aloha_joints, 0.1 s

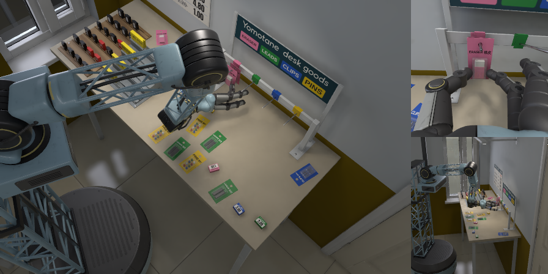R joints 10 76 18 117 -22 -88 69, 768 162 963, 94 34 -10, 34 -94 0, 29, tips 0 -27 176, 30 95 176, 0 25 178, -30 94 176. Torso joints 707. Base. Camera 303 -620 2087, 23 45 -86, 92 -39 4
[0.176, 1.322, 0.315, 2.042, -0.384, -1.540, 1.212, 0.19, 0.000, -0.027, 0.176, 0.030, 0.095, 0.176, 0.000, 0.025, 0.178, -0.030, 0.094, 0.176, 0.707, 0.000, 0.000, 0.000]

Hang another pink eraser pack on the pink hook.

[0.176, 1.322, 0.315, 2.043, -0.384, -1.541, 1.212, 0.20, 0.000, -0.028, 0.176, 0.030, 0.095, 0.176, 0.000, 0.025, 0.178, -0.030, 0.095, 0.176, 0.707, 0.000, 0.000, 0.000]
